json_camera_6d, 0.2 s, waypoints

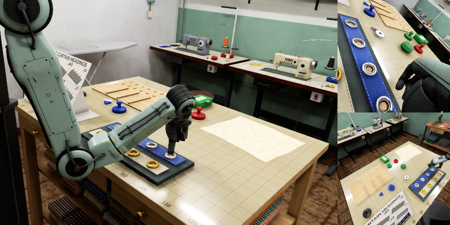R 13 127 1103, -7 93 37, 11 -36 92, 30, tips 22 22 129, 22 90 130, 8 53 89, -13 49 79. Base. Camera 595, 7 -92 -37
{"arm": {"position": [0.013, 0.127, 1.103], "rotation": [-0.991, -0.110, 0.079, 0.114, -0.364, 0.925], "gripper": 0.030, "thumb": [0.022, 0.022, 0.129], "index": [0.022, 0.090, 0.130], "middle": [0.008, 0.053, 0.089], "ring": [-0.013, 0.049, 0.079]}, "base": [0.000, 0.000, 0.000]}

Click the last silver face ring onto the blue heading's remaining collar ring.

{"arm": {"position": [0.013, 0.111, 1.105], "rotation": [-0.991, -0.110, 0.079, 0.114, -0.364, 0.925], "gripper": 0.033, "thumb": [0.020, 0.019, 0.135], "index": [0.021, 0.094, 0.136], "middle": [0.008, 0.053, 0.089], "ring": [-0.014, 0.049, 0.079]}, "base": [0.000, 0.000, 0.000]}
